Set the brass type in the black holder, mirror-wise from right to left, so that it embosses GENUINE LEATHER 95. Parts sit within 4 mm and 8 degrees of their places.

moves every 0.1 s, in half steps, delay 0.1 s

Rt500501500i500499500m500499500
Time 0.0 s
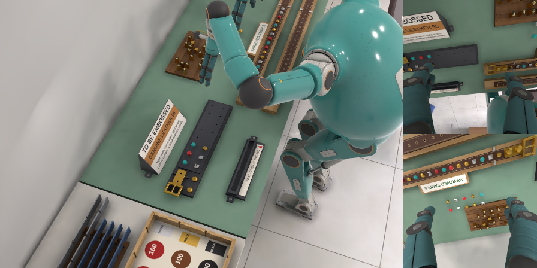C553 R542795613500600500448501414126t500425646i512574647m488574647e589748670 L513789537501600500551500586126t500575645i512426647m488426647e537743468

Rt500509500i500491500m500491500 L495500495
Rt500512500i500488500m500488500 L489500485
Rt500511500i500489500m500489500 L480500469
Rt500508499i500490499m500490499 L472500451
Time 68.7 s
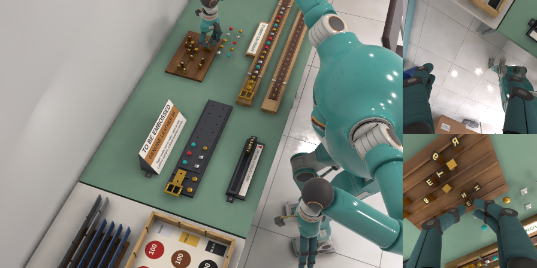C553 R510832613502600505574495567014t500484646i512515646m488516647e576751634 L564789381500600500491500600126t500575645i512426647m488426647e629763366

R502514496
R500510500
R500510500
R500514500
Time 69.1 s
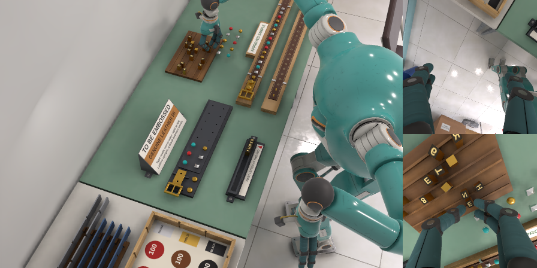C553 R510835613502600504574496567014t500484646i512515646m488516647e576752634 L564789381500600500491500600126t500575645i512426647m488426647e629763366

R500514500
R500512500
hold
hold
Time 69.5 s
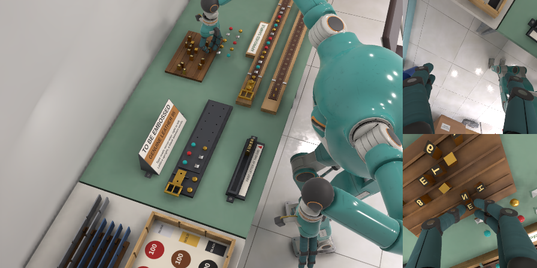C553 R510838613502600504574496567014t500484646i512515647m488516647e575752634 L564789381500600500491500600126t500575645i512426647m488426647e629763366

hold
Rt500505500i500495500m500494500
hold
Ri500495500
Rt500503499i500498499m500498499
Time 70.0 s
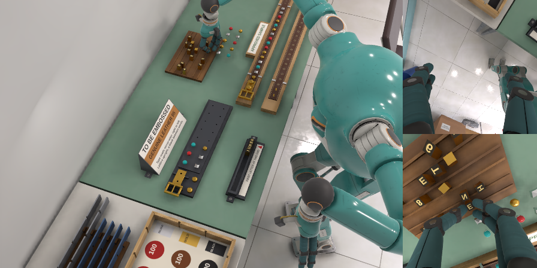C553 R510838613502600504574496567007t500488646i512512647m488511647e575752634 L564789381500600500491500600126t500575645i512426647m488426647e629763366

Rt500504498i500498499m500498499
Rt500505498i500496499m500497499
hold
hold
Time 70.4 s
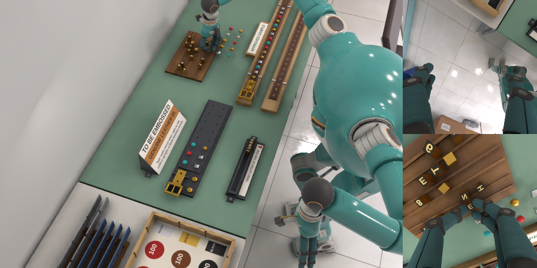C553 R510838613502600504574496567004t500489645i512512647m488508646e575752634 L564789381500600500491500600126t500575645i512426647m488426647e629763366

Rt500503499i500495498
R499500498
hold
hold
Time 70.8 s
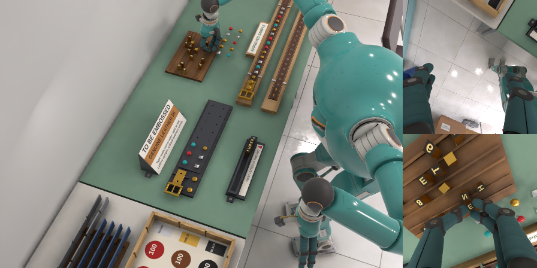C553 R510838612502600504574496567003t500489645i512512647m488507646e575752634 L564789381500600500491500600126t500575645i512426647m488426647e629763366

R500496500
R500488500
R502472499
R500456497500498500500
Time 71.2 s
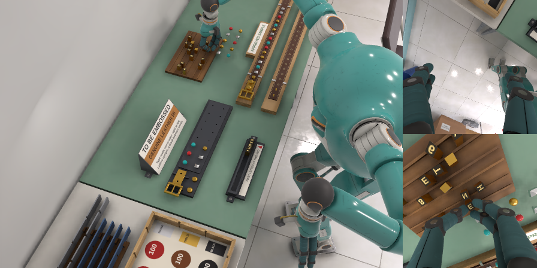C553 R510835612502600504574496567003t500489645i512512647m488507646e576752634 L564789381500600500491500600126t500575645i512426647m488426647e629763366

R503450482499488498500
R508450455499472498500
R513460424499456498500
R518476399499446498500e477482483
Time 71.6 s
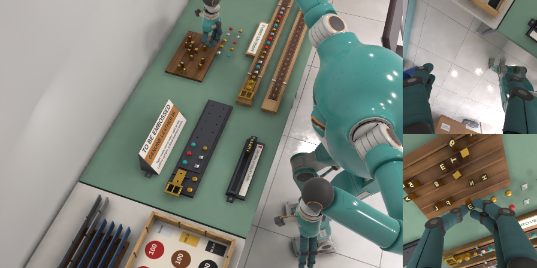C553 R512824603501600504559496581003t500489645i512512647m488507646e576750634 L564789381500600500491500600126t500575645i512426647m488426647e629763366

R520488386499440498500e466476474
R518492388496436498500
R518492393496434498500
R518494399497434500500
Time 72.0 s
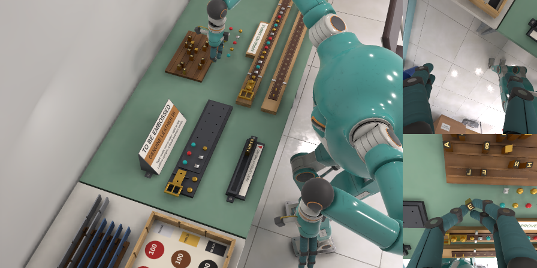C553 R516822579501600502515497599003t500489645i512512647m488507646e568746627 L564789381500600500491500600126t500575645i512426647m488426647e629763366

R518496402497434500500
R516498406499434498500e453478453
R516498409499434498500
R516498409497434500500
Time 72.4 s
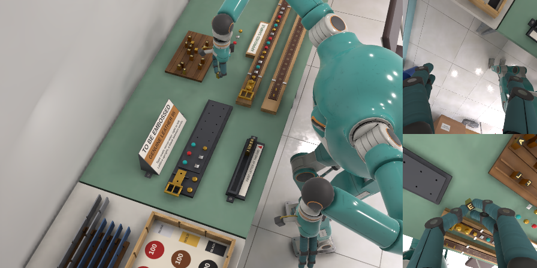C553 R519821561500600502471498596003t500489645i512512647m488507646e560742620 L564789381500600500491500600126t500575645i512426647m488426647e629763366

R517502410497434500500
R515502412497434500500
R515500412497434500500e460490442
R517502413497434500500e462490435
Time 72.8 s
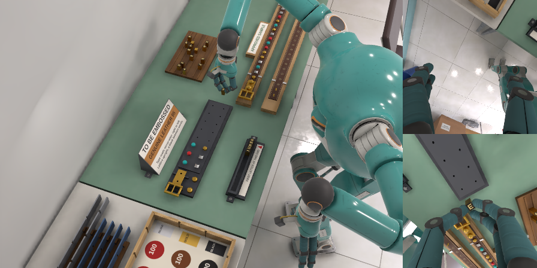C553 R523822541500600501428500569003t500489645i512512647m488507646e550740608 L564789381500600500491500600126t500575645i512426647m488426647e629763366

R517502410497434503500
R517504410498434501500
R517506408498434501500
R517506405498434501500
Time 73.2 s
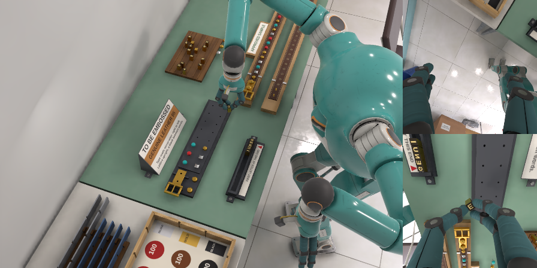C553 R527823519499600499402500519003t500489645i512512647m488507646e539740589 L564789381500600500491500600126t500575645i512426647m488426647e629763366

R519508401498434501500e471508413
R519510395497434503500e476510406
R520510389497436503500e481516402
R521514385498440501500e485522396
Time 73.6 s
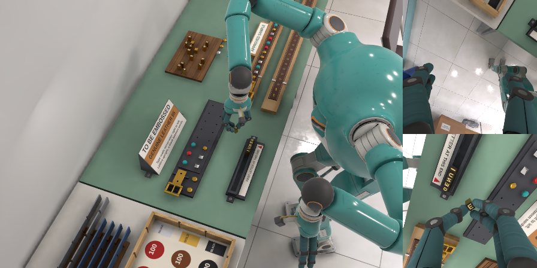C553 R531825496499600498405498469003t500489645i512512647m488507646e534743568 L564789381500600500491500600126t500575645i512426647m488426647e629763366

R519516395498448501500
R517514416497458503500
R512518441498472501500
R506518465498484501500
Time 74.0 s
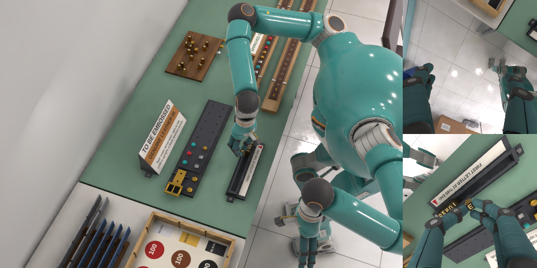C553 R535828477499600497419497441003t500489645i512512647m488507646e533749550 L564789381500600500491500600126t500575645i512426647m488426647e629763366

R502518485498490501500
R500512497
R498506501
hold
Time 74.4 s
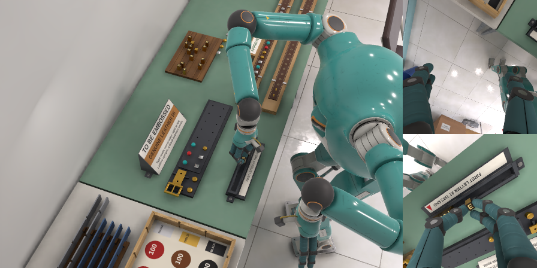C553 R535831475499600496422497437003t500489645i512512647m488507646e533751548 L564789381500600500491500600126t500575645i512426647m488426647e629763366

hold
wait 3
R503510500496502501500
R506518500491502502500
R504518502
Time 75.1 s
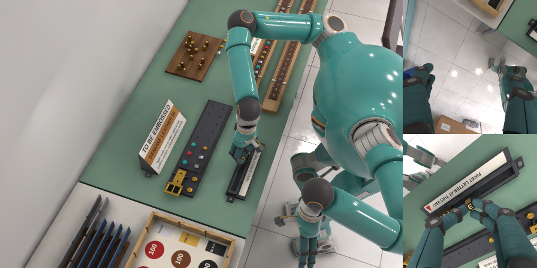C553 R536833475498600494422495438003t500489645i512512647m488507646e532751550 L564789381500600500491500600126t500575645i512426647m488426647e629763366

R501514502
R499514498
R499512498e502498493
R500512500e502498493
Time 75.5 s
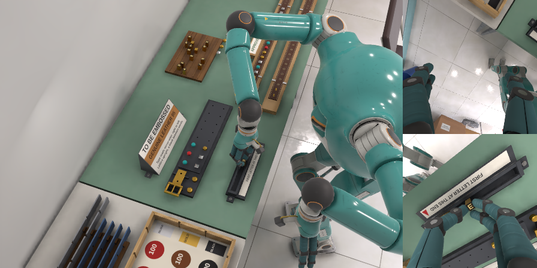C553 R536835475498600492422493438003t500489645i512512647m488507646e532753550 L564789381500600500491500600126t500575645i512426647m488426647e629763366

R500512500e499506498
hold
R500502500
hold
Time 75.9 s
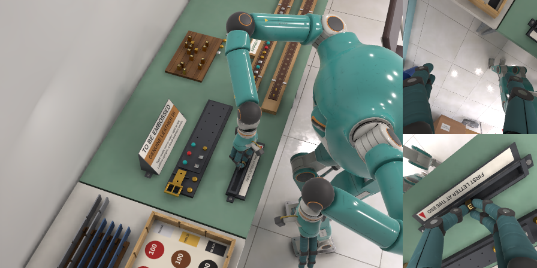C553 R536838475498600492422493438003t500489645i512512647m488507646e532753549 L564789381500600500491500600126t500575645i512426647m488426647e629763366

hold
Rt500502500
Rt500501500i500499500
R499500498t500499500i500501500m500501500
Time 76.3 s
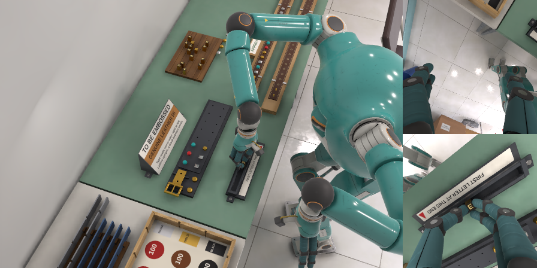C553 R536838475498600492422494438004t500489646i512512647m488507646e532753549 L564789381500600500491500600126t500575645i512426647m488426647e629763366

Rt500498499i500503500m500503500
Rt500497499i500504499m500504500
Rt500496500i500504500m500505500
Rt500495500i500503500m500507500
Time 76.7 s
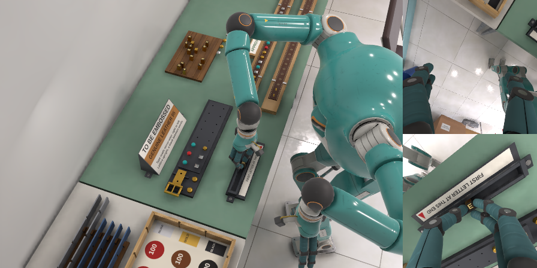C553 R536838475498600492422494438009t500487645i512515647m488510646e532753549 L564789381500600500491500600126t500575645i512426647m488426647e629763366

Rm500506501
hold
Rt500497501
hold
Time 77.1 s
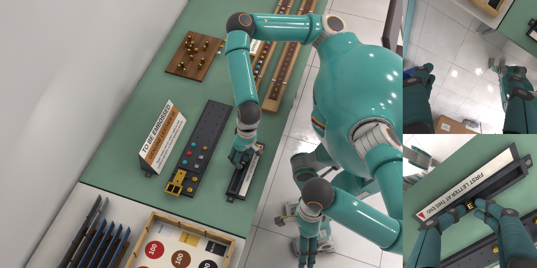C553 R536838475498600492422493438016t500483645i512517647m488516647e532753549 L564789381500600500491500600126t500575645i512426647m488426647e629763366

R502500499t500497501
R502498499
R502492499t500497501
R502482499t500497501
R498466504500498500500t500499500i500499500
R496456514500494500500t500501500
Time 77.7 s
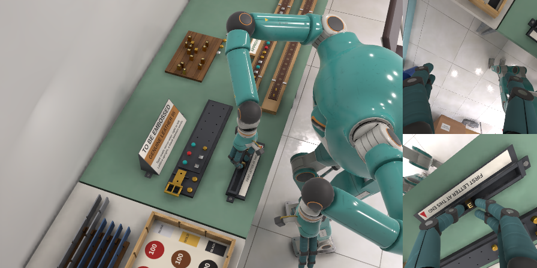C553 R536835474498600492422494438019t500481646i512517647m488516647e532751550 L564789381500600500491500600126t500575645i512426647m488426647e629763366

R489460545501486502500
R482470577501480502500e500480575
R476480603503474500500e502484599
R473486617503470500500e508492615
